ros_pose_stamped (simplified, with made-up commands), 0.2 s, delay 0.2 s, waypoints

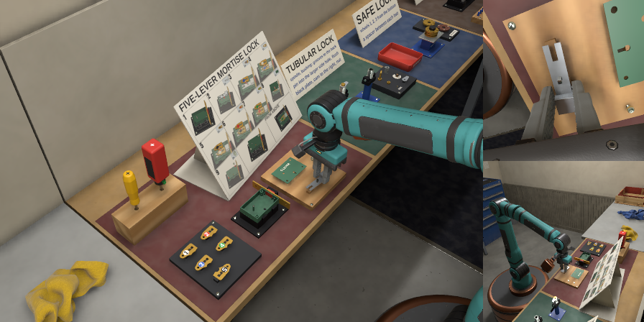R 557 -60 43, -1 0 -100, 99 -16 0, 21. Base. Camera 143 779 1014, 45 -55 -70, -79 -62 -3
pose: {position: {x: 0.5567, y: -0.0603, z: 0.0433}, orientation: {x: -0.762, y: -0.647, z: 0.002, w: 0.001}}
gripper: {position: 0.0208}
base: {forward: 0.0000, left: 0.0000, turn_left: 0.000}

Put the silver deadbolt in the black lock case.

pose: {position: {x: 0.5646, y: -0.0436, z: 0.0818}, orientation: {x: -0.762, y: -0.647, z: -0.002, w: 0.001}}
gripper: {position: 0.0133}
base: {forward: -0.0002, left: -0.0001, turn_left: 0.000}
